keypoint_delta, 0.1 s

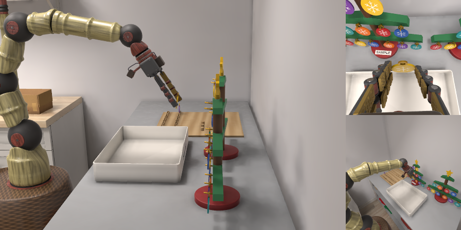R -6 322 1404, 53 85 -4, -8 0 -100, 47. Base. Camera 1410, -1 26 97, 100 3 0

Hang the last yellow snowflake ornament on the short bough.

R501492446498503492498502501
